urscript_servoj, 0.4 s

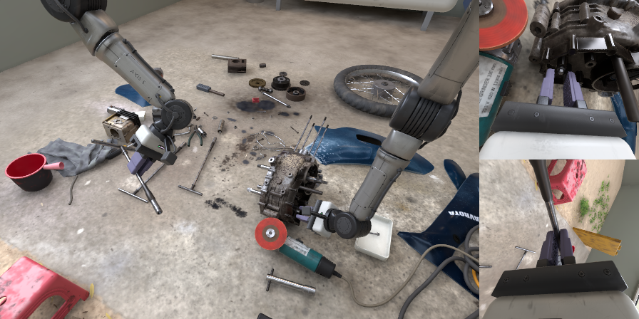R joints 21 65 -101 114 -27 -83 -130, 233 -413 342, 61 -45 -64, 51 -39 76, 8. L joints -10 -4 -15 35 58 -61 63, 42 17 95, -38 -74 -56, -89 14 44, 19. Torso joints 11. Base. Camera 626 -1 839, -69 -24 -68, -33 94 0
servoj([0.3606, 1.1259, -1.7620, 1.9898, -0.4650, -1.4535, -2.2630]) # right
rq_move(232) # right
servoj([-0.1752, -0.0654, -0.2531, 0.6103, 1.0155, -1.0628, 1.0933]) # left
rq_move(202) # left
set_torso([0.011])
set_base([0.000, 0.000, 0.0000])

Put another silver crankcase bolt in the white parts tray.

servoj([0.3606, 1.1262, -1.7620, 1.9914, -0.4648, -1.4561, -2.2648]) # right
rq_move(255) # right
servoj([-0.1745, -0.0665, -0.2532, 0.6080, 1.0152, -1.0616, 1.0928]) # left
rq_move(254) # left
